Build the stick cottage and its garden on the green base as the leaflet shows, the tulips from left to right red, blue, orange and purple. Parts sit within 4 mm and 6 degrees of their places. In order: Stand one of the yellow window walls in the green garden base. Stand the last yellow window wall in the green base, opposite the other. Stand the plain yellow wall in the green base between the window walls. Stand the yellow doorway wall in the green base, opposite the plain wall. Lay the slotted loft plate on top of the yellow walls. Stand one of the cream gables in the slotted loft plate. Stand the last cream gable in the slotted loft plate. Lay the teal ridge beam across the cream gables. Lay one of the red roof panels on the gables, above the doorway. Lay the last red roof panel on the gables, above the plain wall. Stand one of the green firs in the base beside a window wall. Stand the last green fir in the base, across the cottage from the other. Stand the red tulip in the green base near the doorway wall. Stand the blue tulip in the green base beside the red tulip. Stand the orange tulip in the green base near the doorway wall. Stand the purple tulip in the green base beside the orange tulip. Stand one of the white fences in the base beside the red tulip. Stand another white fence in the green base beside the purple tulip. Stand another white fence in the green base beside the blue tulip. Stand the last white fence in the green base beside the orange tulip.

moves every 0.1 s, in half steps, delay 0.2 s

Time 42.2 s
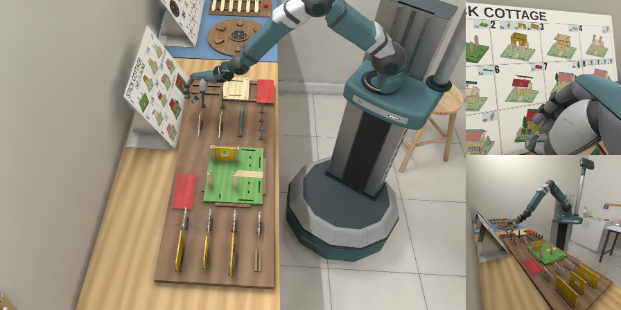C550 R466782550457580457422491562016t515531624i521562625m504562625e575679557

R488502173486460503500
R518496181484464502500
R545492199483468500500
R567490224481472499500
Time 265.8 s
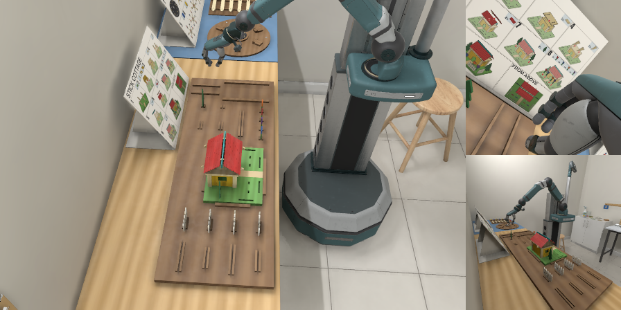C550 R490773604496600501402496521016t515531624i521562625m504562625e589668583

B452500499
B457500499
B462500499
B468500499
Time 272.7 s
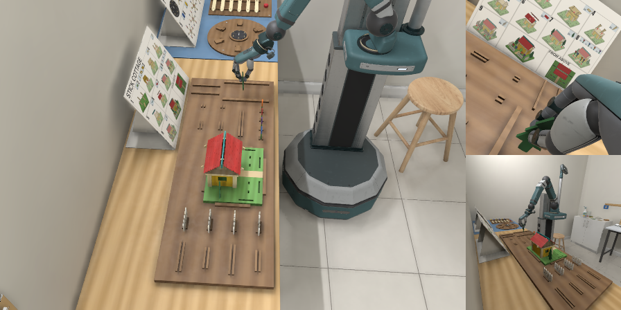C550 R519784590497598481401500514000t515539624i520553626m504554625e600661605

hold
R501500498
B506500500
B517500500
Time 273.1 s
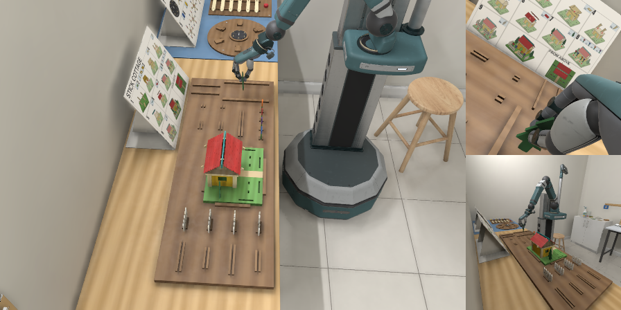C550 R519784590497598482401500514000t515539624i520553626m504554625e600661605

B530500501
R499502494 B541500502
B551500503
B558500503
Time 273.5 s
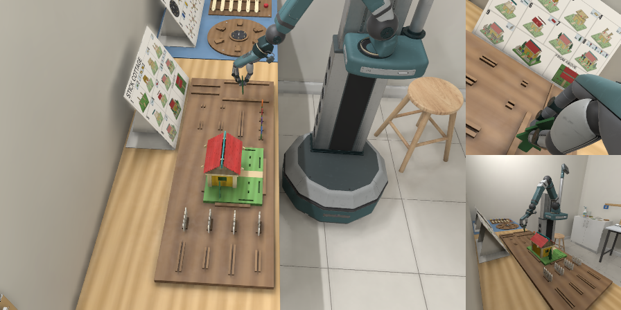C550 R518784581498598481401500514000t515539624i520553626m504554625e599661598

B564500504
B567500504
B568500504
B566500504
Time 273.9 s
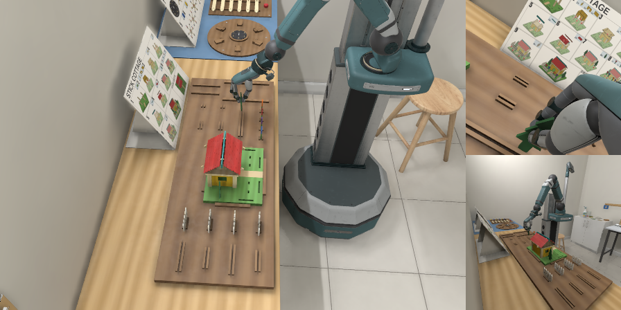C550 R517784556498598482401500513000t515539624i520553626m504554625e597661575

B562500504
B555500503
B546500502
B536500502
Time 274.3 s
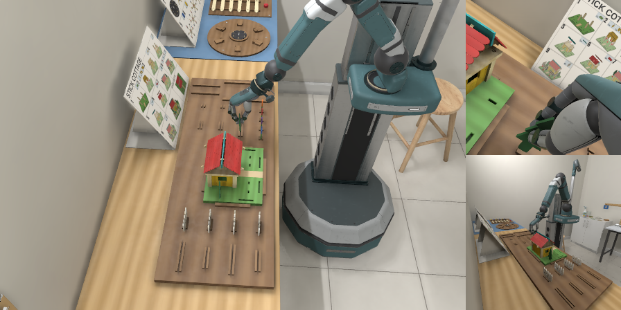C550 R515784528498598482401500512000t515539624i520553626m504554625e596661547

B524500501
B512500501
hold
hold
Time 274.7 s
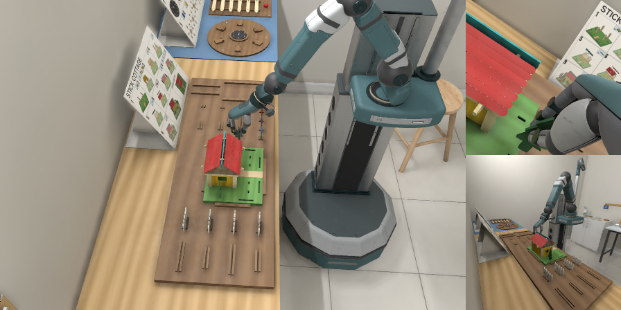C550 R514784513498598482401500511000t515539624i520553626m504554625e595661531

hold
hold
R496500499 B500500500
R475498495499500504500
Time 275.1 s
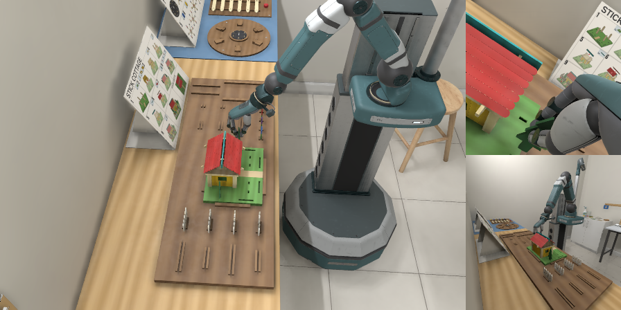C550 R514784513498598482401500511000t515539624i520553626m504554625e595661530

R442498485498500506500
R426498481499500509500
R442500485497500508500
R473498494
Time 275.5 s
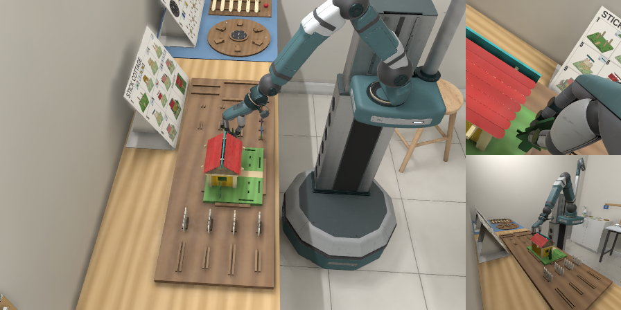C550 R509784512496598481401498511000t515539624i520553626m504554625e592663529

R494498498501500503500
R500500500
hold
R500502500
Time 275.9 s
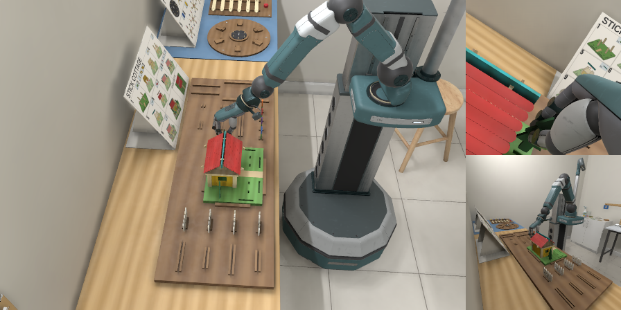C550 R501784510493598480401495511000t515539624i520553626m504554625e589666529

R500510500
R500516500
R500520500
R500518500
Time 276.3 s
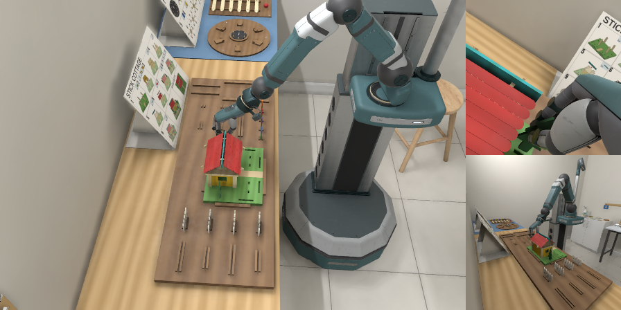C550 R501785510493598480401495511000t515539624i520553626m504554625e588667528

hold
hold
hold
Rt503511496m500497499
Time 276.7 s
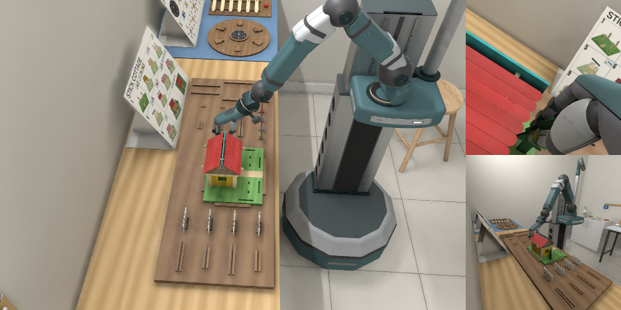C550 R501788510493598480401495511000t515539624i520553626m504554625e586669528

hold
R500502500
R500504500
R500506500
R500506500
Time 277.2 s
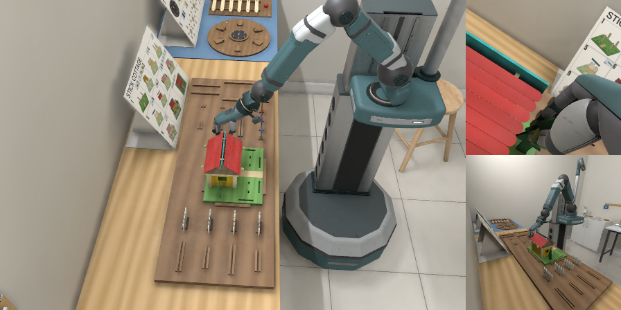C550 R501788510493598480401495511000t515539624i520553626m504554625e586669528

R502506501
R502506501
R500506500
hold
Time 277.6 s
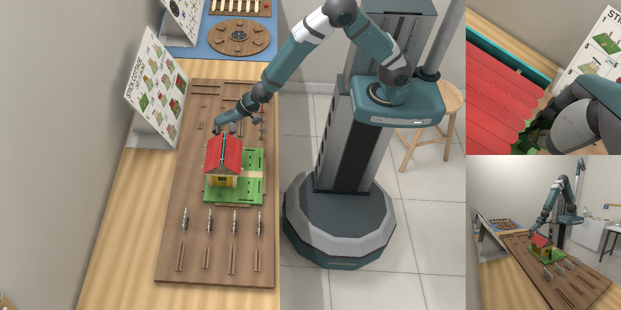C550 R501789510492598480401495511000t515539624i520553626m504554625e585669528

hold
hold
R500502500
R500504500499500502500
R500506500
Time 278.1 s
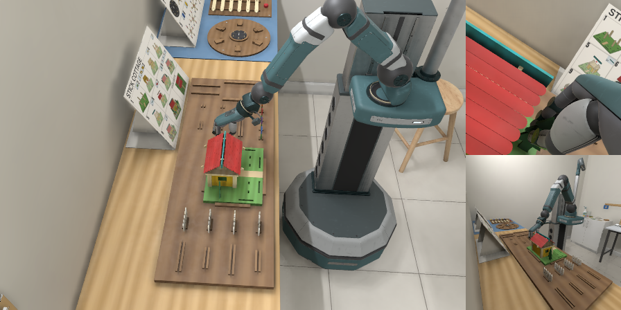C550 R501790510493598480401495511000t515539624i520553626m504554625e585670528

R502506501t501511497
hold
R500502500
hold
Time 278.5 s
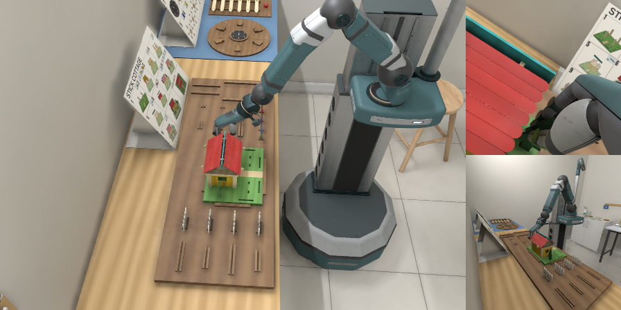C550 R501791510492598480401494511000t515539624i520553626m504554625e584670528

hold
Rt501508497i500493497
Rt500503499i500498499m500499500
Rt500499500i500501500m500501500
Rt500497500i499503500m500503500
Rt500495500i499505500m500505500
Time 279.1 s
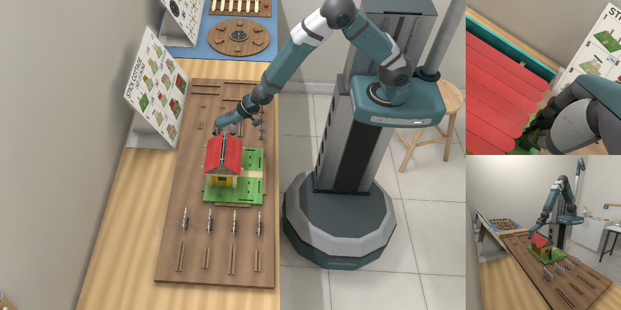C550 R501791510492598480401494511001t515538624i521553626m504555625e584670528

Rt500492500i500510500m500507500
Rt500495500i501507500
hold
R500496500
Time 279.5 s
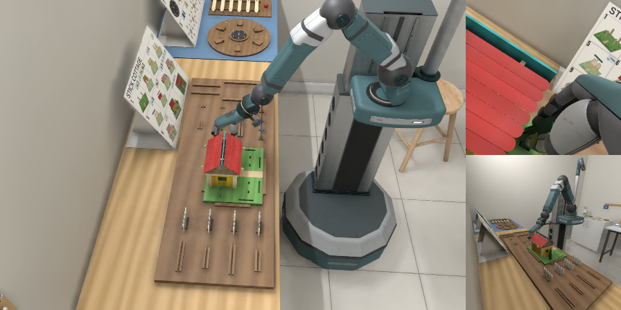C550 R501792510492598480401494511014t515532624i520561626m504561625e584671528

R500480500
R500462500
R502452501
R502450501t500501500i500499500
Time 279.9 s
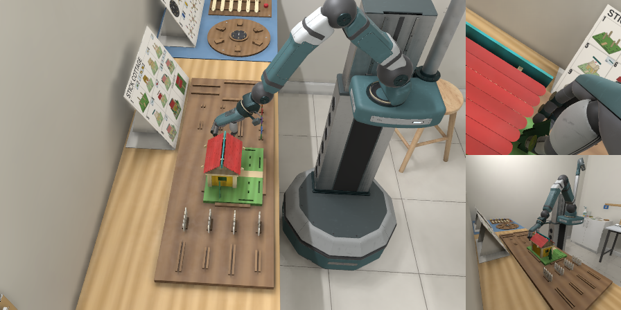C550 R501789510492598480401494511017t515531624i521563626m504563625e585670528

R500450500500500500500
R504450501501500503500
R527462504505494511500
R553476507509488518500
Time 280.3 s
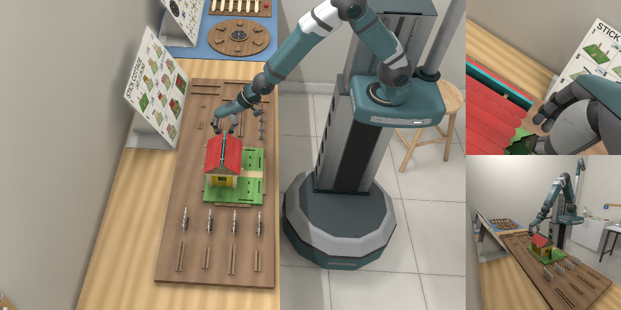C550 R501779510491598480401493511016t515531624i521562626m504563625e591664529

R566488509511486522500
R565492508511486522500
R542498506507490514500
R516500501504496505500
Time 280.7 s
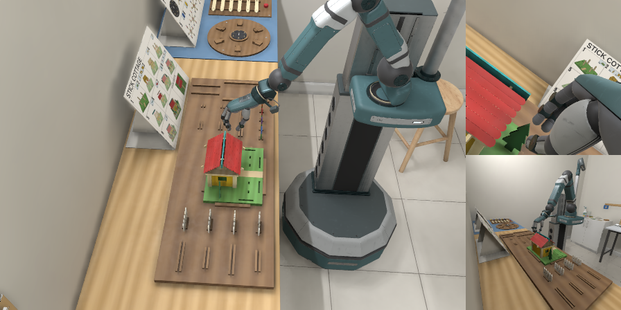C550 R511774512480597485402480502016t515532624i521562626m504563625e600658530

hold
hold
hold
hold
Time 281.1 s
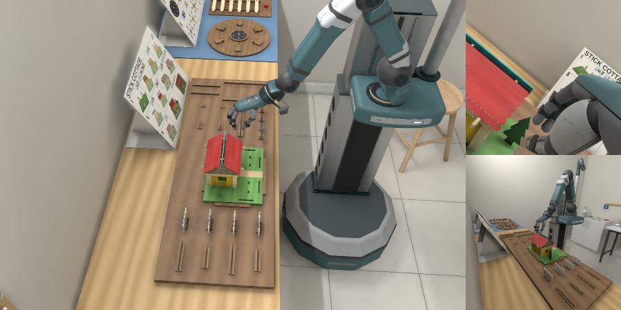C550 R515774512476596487403476499016t515532624i521562626m504563625e602656530

Rt500497500i500503500m500494497
hold
Ri500503500m501494497
Ri500503500m501494497
Ri500503500m501494497
Ri500503500m500494497
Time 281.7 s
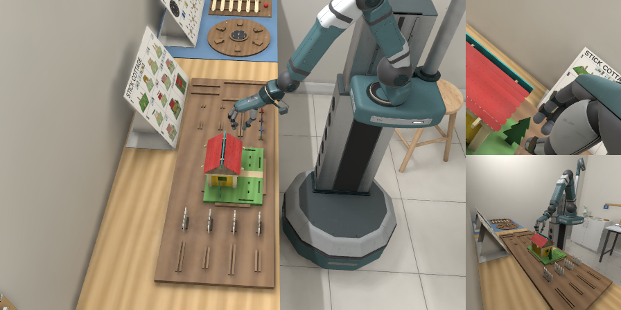C550 R515774512476596487403476499017t515529624i521565626m504557622e602656530

Ri500503499m500494496
Ri500503499m500494496
Ri500504500m500495496
Ri500506501m500495496
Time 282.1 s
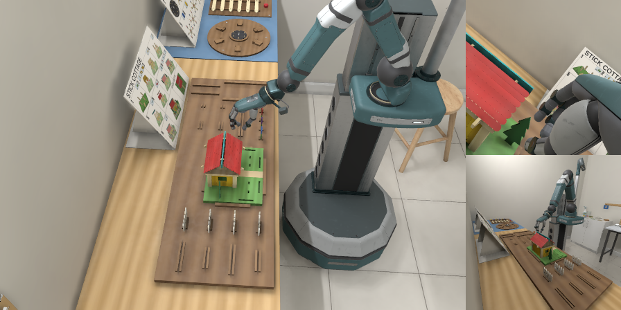C550 R515774512476596487403476499015t515529624i521568625m505549618e602656530

Rm500495496
Rm500495496
R500498500m500495496
R500490500m500495496e500490500
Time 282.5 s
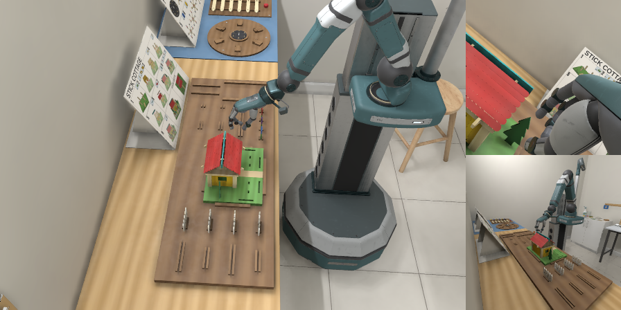C550 R515774512476596487403476499015t515529624i521574626m505542613e602656530

R500476500m500496495e500476500
R500460500m500496495e500462500
R500450500m500496495e504454501
R500446500m500496495e506452502
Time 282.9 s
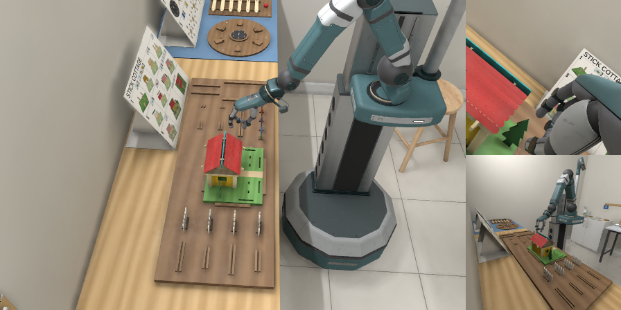C550 R515771512476596487403476499012t515529624i521575626m505536607e602654530

R500450500m500496495e504454501
R500454500m500496495e502456501
R500458500m500496495e498458499
R500458500m500497495e498458499
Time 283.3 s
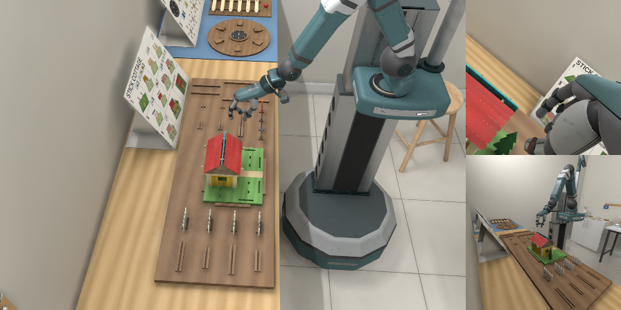C550 R515762512476596487403476499010t515528624i521575626m505532602e604644531

R502462501t500501500m501497495e496458499
R500472500m501497495e489464498
R500486500m500497495e491480499
Rm500497495
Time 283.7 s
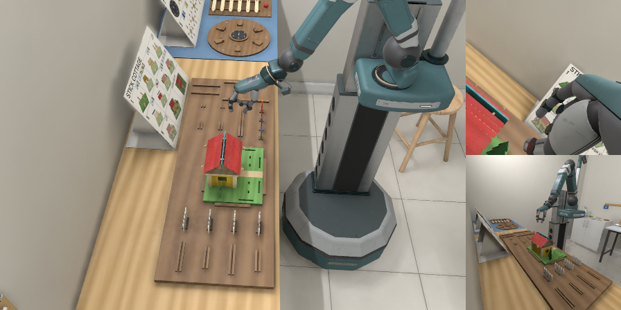C550 R515752512476596487403476499010t516527624i521575626m505530598e603635530

Rm500497495
hold
Rm500498496
R500500500m500498496
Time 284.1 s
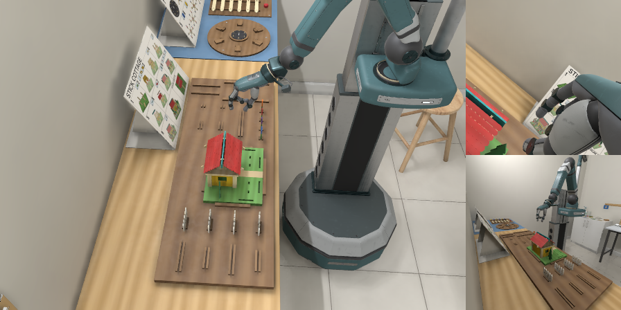C550 R515750512476596487403476499010t516527625i521575626m505528596e602633530

R500508507499502502500m500498496
R504528527501504503500m500498496
R508556552504508505500
R519582576506510509500m500498496
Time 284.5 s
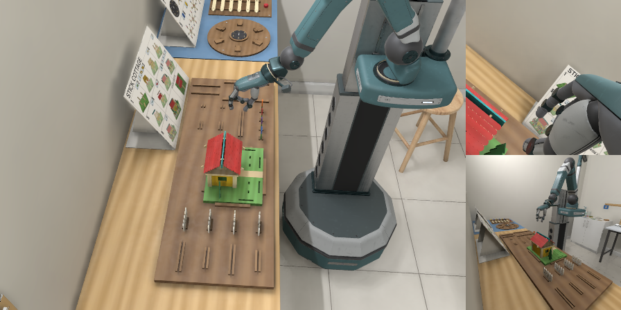C550 R515751513475596487403475500009t516527625i521575626m505528594e602633530

R534598593508514510500
R552602605509518511500
R570596608509518511500m501499497
R580584600511518512500
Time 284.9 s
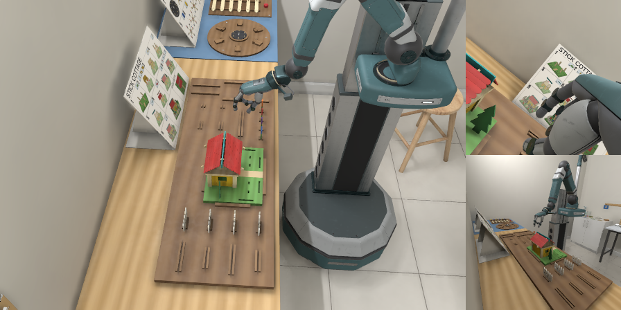C550 R520768530469595493405469506009t516527625i521575626m505527593e590641534

R582570585510518510500m500499497
R575552568509516508500m500499497
R560534548508512506500
R537518527m500499497
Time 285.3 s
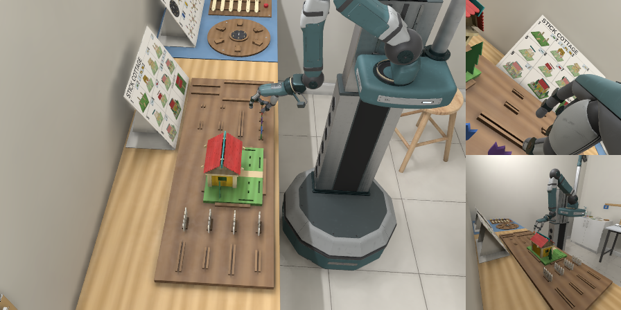C550 R536785549462592504409462516009t516527625i521575626m505527592e576657546

R515508513m500499497
R504502505m500499497
Rm500499497
hold
